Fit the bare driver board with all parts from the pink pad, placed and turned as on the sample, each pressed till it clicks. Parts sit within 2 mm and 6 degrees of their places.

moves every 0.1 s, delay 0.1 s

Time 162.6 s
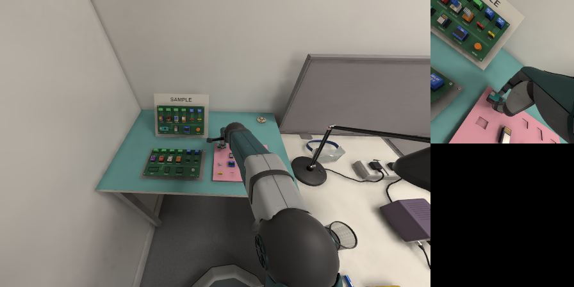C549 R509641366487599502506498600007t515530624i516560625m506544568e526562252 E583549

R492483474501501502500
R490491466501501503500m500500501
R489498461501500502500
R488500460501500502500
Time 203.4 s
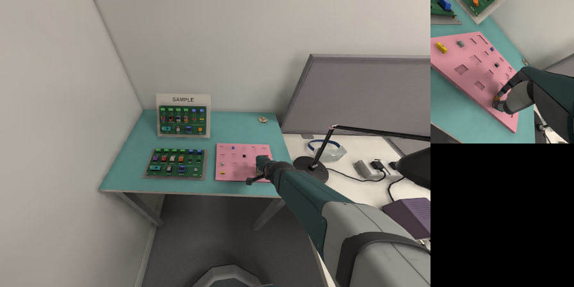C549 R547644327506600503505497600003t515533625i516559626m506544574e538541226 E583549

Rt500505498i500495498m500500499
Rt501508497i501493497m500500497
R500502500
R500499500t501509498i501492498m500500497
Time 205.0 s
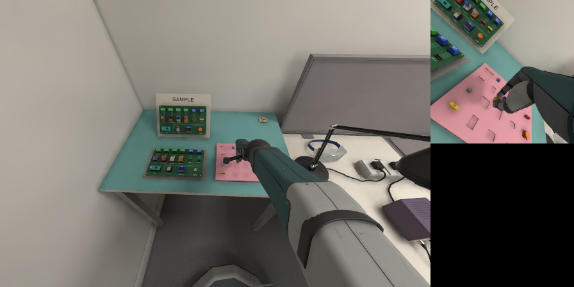C549 R523634342495600505503495600002t515534625i516557626m506545565e531544231 E583549

R459500522501499505500
R459500523501500505500
R461500521501500505500
R471500515
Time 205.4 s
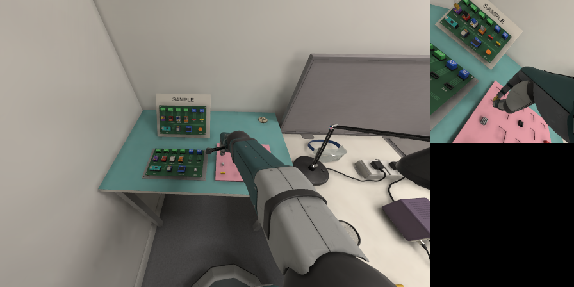C549 R506634352488599506502494600002t515534625i516557626m506545565e526549239 E583549

R484500508501499501500
hold
R498499500
hold
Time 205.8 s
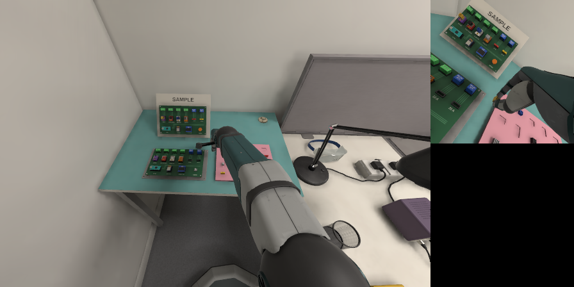C549 R498634357485599506501494600002t515534625i516557626m506545565e523553243 E583549

hold
hold
B494500500
B482500500
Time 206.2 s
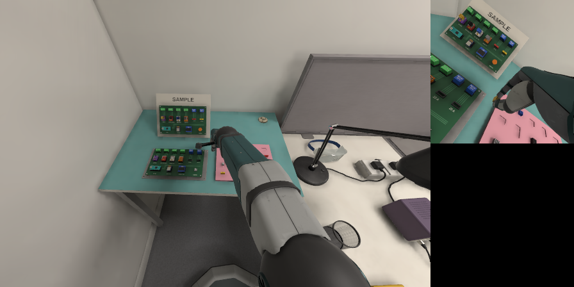C549 R498634356485599506501494600002t515534625i516557626m506545565e523553243 E583549

B469500500
B457500500
B448500500
B440500500
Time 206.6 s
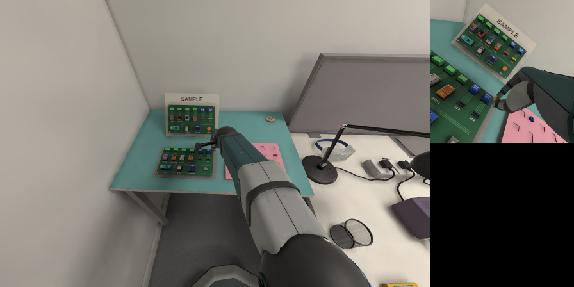C549 R497634356485599506501494600002t515534625i516557626m506545565e525553243 E583549

B436500500
B434500500
B435500499
B439500499
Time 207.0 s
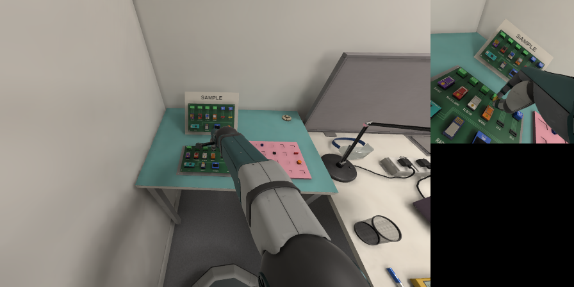C549 R498634356485599506501494600002t515534625i516557626m506545565e526553243 E583549

B446500500
R501500500 B455500500
B467500500
B479500500
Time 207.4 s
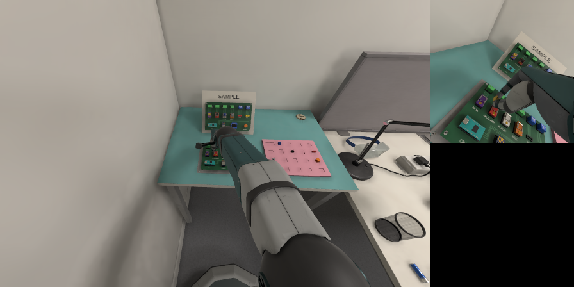C549 R498634356485599506501494600002t515534625i516557626m506545565e525553243 E583549

hold
hold
hold
hold
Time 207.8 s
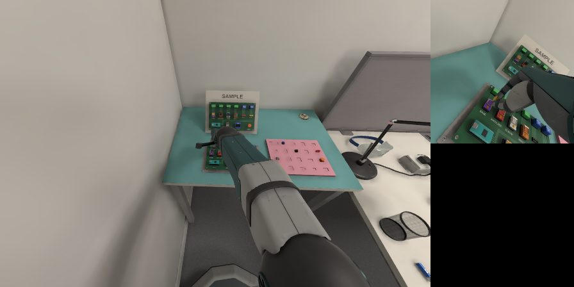C549 R498634356485599506501494600002t515534625i516557626m506545565e523553243 E583549

R499500500500500500500
R499499500499501501500
R497500499498501501500
R496504499
